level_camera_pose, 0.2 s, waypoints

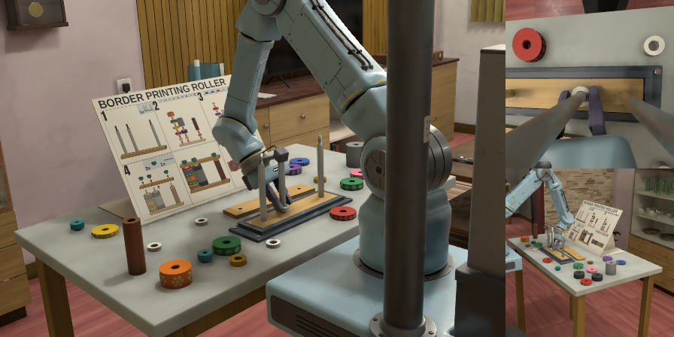R 33 447 1169, 46 82 -35, -59 -1 -80, 28. Base. Camera 489, -2 30 96, 100 5 0
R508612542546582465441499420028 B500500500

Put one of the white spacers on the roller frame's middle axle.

R508613542546582465440500420023
